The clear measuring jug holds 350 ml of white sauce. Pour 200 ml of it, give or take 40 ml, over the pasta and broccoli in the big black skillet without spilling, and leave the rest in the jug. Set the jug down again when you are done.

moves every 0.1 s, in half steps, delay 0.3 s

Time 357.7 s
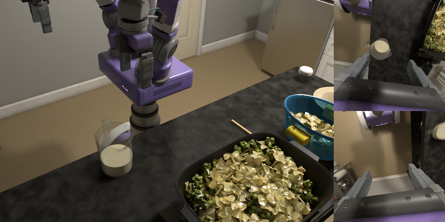C537 R401601493500600500558500418094e419562563 L482606424500600500558500418094e508556494

hold
R500496500 L500496500
R500484500e500484500 L500484500e500484500
R500468500e500466500 L500468500e500466500
R500454500e501458498 L500454500e500458500
R500450500e501460496 L500450500e498460499
R500452500e500462497 L500454500e498460499
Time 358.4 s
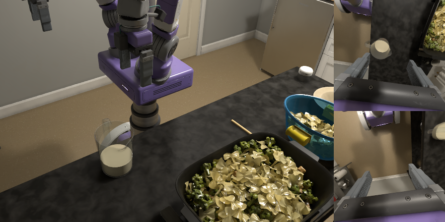C537 R401598493500600500558500418094e419561562 L482603424500600500558500418094e508555494

R500460500e500460500 L500460500e500460500
R500462500e500460500 L500460500e500460500
R500460500e500460500 L500460500e500460500
R500460500e500460500 L500462500e500460500
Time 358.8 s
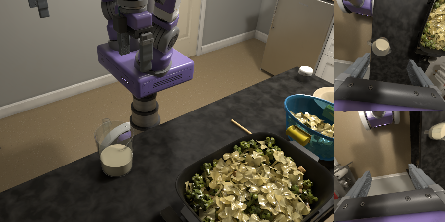C537 R401587493500600500558500419094e419552562 L482592424500600500558500418094e508546494

R500464500e500460500 L500464500e500460500
R500470500e499458504 L500470500e502460501
R500484500e498470506 L500484500e502472501
hold
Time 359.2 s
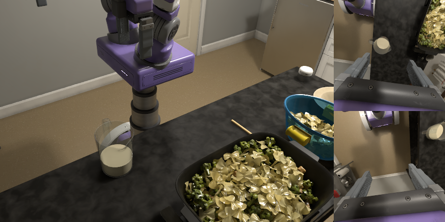C537 R401579493500600500558500418094e419543562 L482584424500600500558500418094e508537494

hold
hold
hold
L499502502502496501460
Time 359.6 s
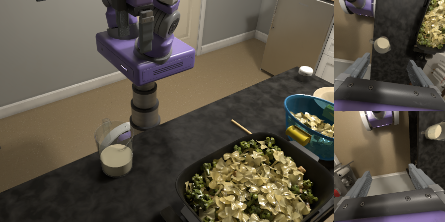C537 R401576493500600500558500418094e419537563 L482581424500600500558500418094e508531494

L498508506505492503460
L497516510511486505460
L495522514516478509500
L493530520522470513460
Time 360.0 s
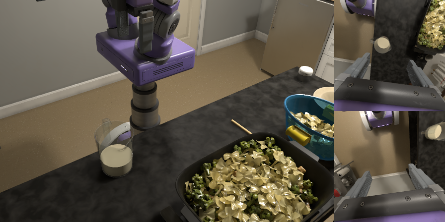C537 R401576493500600500558500418094e419538563 L482581425500600500559500419094e508532494

L491538526527462517465
L491544530530456519500
L490550535532454520500
L490554535532452520500
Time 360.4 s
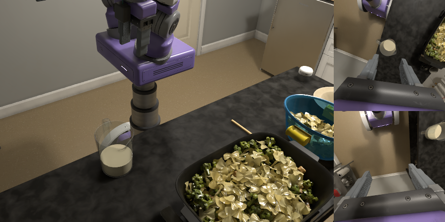C537 R401576493500600500558500418094e419538563 L481586428492599511570514430054e508532493

L490554535532452520500
L490554535534452522500
L492556536534452522500
L492558536532452520500
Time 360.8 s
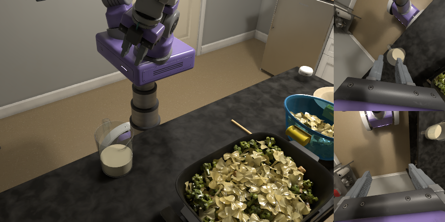C537 R401576493500600500558500418094e419538563 L479599436467590529586541470032e509533492

L491560533532452520500
L492560531532452520500
L494560530534454522500
L492562529534454522500
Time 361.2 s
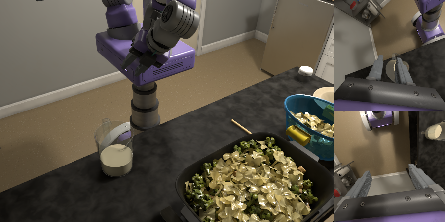C537 R401576493500600500558500418094e419538563 L476611444442574533581557515032e511534491

L491564526532452520500
L493562524533452519500
L495564521533452519500
L494564518532452520500
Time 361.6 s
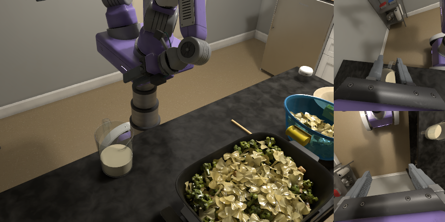C537 R401576493500600500558500418094e419538563 L475623450422557527562560551032e513537486

L492564514532452520500
L493566510532452520500
L493566507532452520500
L492564501533454519500
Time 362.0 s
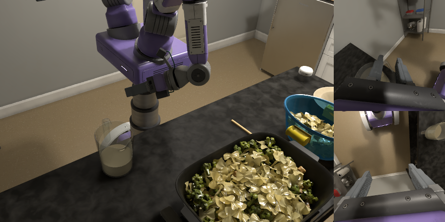C537 R401576493500600500558500418094e419538563 L473639455407537504523547585032e514545475

L491562499533454519500
L491556496529458518500
L491550491524464515500
L493542490519472511500
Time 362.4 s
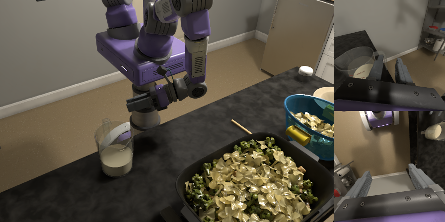C537 R401576493500600500558500418094e419538563 L471654456406525478484524596032e518563461

L493534490513480509500
L491526491507490505500
L495516494
L497508498
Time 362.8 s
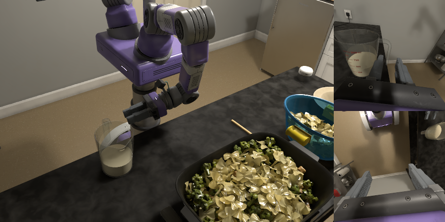C537 R401576493500600500558500418094e419538563 L469664454411521459458504591032e521580454

hold
hold
hold
L490502497
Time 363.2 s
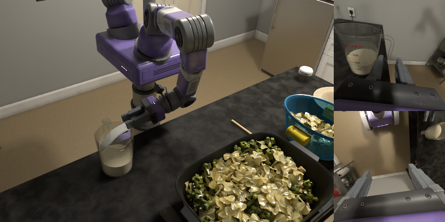C537 R401576493500600500558500418094e419538563 L468667453412520457456502590032e521585453

L477502494
L460506487500498500500
L451510480
L446512476
L447510475
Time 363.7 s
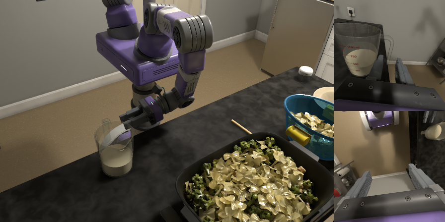C537 R401576493500600500558500418094e419538563 L466668453412520457456502590032e520586452

L453510476
L462510481
L475506487
L484502491
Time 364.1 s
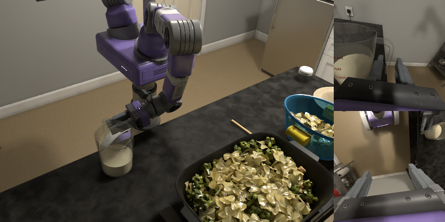C537 R401576493500600500558500418094e419538563 L454670448413520456455502589032e513587450

hold
L498500499500498500500
hold
hold
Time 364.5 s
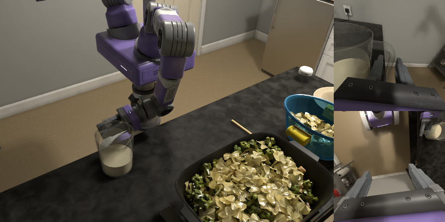C537 R401576493500600500558500418094e419538563 L448671444413520456455502589032e509588449

L502500501500500500468
hold
hold
hold
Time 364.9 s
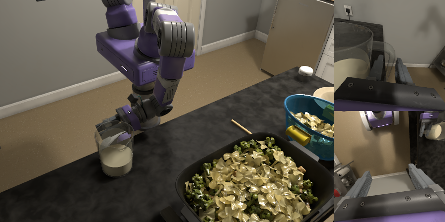C537 R401576493500600500558500418094e419538563 L448671444413520455455502589032e509588449

hold
hold
hold
hold
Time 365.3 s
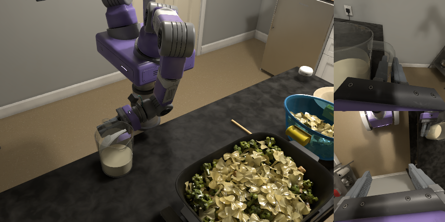C537 R401576493500600500558500418094e419538563 L448671444413520455455502589014e509589449

L500492500
L500482500
L502462497
L507444493
L520428485494498498500
L535420476494496498500
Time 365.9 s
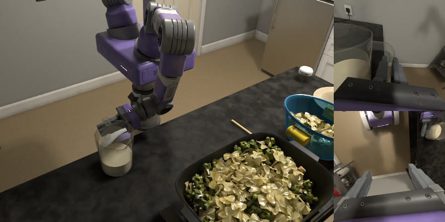C537 R401576493500600500558500418094e419538563 L448670444413521455455501589014e509587449

L549422466496490499500
L557428457497482500500
L564432452497476500500
L566436452499474502500
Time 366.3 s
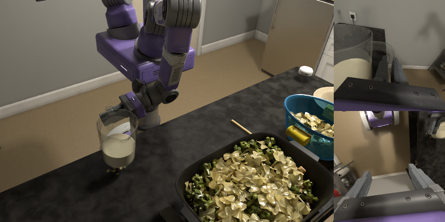C537 R401576493500600500558500418094e419538563 L454654440414521453452502588014e512570456

L565436453505474506500
L561436455510476510500
L557436457511476513500
L555438461511476515500
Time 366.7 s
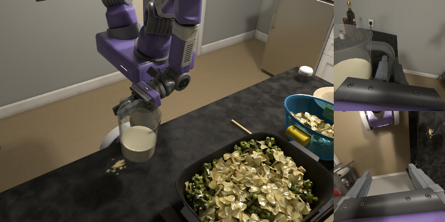C537 R401576493500600500558500418094e419538563 L468640430424521439437498578014e516554467

L551444463513478516500
L550448464512478518500
L550450464510480520500
L549454466512480521500
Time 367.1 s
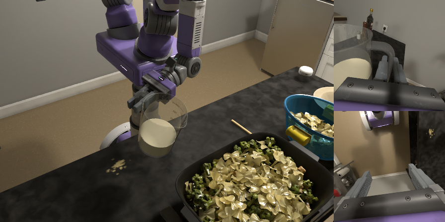C537 R401576493500600500558500418094e419538563 L480626421434521428425482564014e518543480

L549458466512480521500
L549464466510482520500
L550468464509482521500
L553472464510482524500
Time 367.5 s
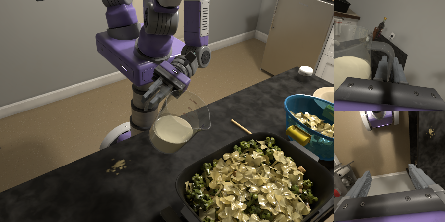C537 R401576493500600500558500418094e419538563 L491616413442519421421462548014e518537488

L558478460510482524500
L562486458508482523500
L565494458506486516500
L561500460505490511500
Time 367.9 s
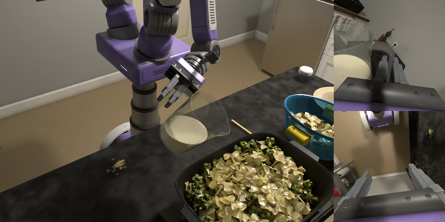C537 R401576493500600500558500418094e419538563 L502610404450517415425443533014e518536490

L543502471501496506500
L526500484499498502500
L512498494
hold
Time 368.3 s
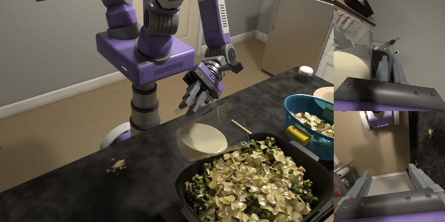C537 R401576493500600500558500418094e419538563 L514610396455516412430433524014e520539486

hold
hold
hold
hold
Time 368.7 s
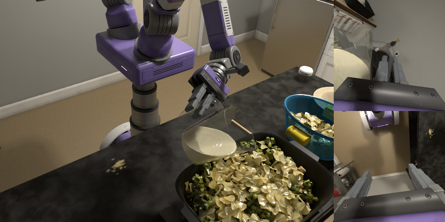C537 R401576493500600500558500418094e419538563 L518610394456515411430432523014e521541484

hold
hold
hold
hold
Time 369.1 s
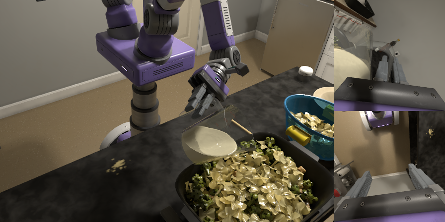C537 R401576493500600500558500418094e419538563 L518610394456515411430432523014e521541484

hold
hold
hold
hold
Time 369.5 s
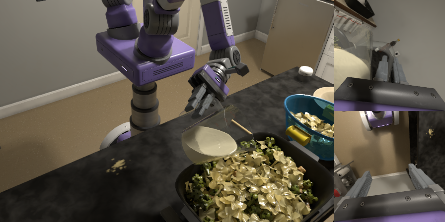C537 R401576493500600500558500418094e419538563 L518610394456515411430432523014e521541484

hold
hold
hold
hold
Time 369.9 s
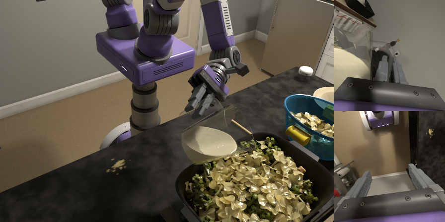C537 R401576493500600500558500418094e419538563 L518610394456515411430432523014e521541484

hold
hold
hold
hold
